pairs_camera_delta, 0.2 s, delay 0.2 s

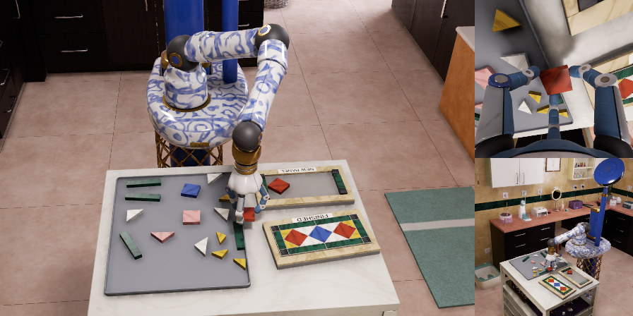R 20 146 1663, -2 80 60, 71 44 -55, 54, tips 0 -34 147, 30 17 146, -31 18 146. Base. Camera 2001, 1 -79 -61

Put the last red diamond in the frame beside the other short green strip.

position x=+108 y=-43 z=+57 rotation rx=+0.9 ry=-18.2 rz=-14.2 grip=-15 thumb thumb_x=+0 thumb_y=+4 thumb_z=-1 index index_x=-5 index_y=-3 index_z=-1 middle middle_x=+4 middle_y=-4 middle_z=-1 | base forward=+0 left=+0 turn_left=+0.0
